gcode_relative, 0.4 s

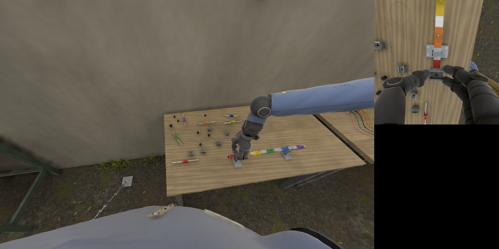R 532 -230 137, 0 0 -100, -96 -29 0, 27, tips 0 -26 176, 15 24 178, -15 24 178. Base. Camera 133 5 832, 63 10 -77, 16 -99 0

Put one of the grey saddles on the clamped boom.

G91 G1 X-0.4 Y-0.3 Z-9.2 A0.0 B0.0 C0.0 S12.5
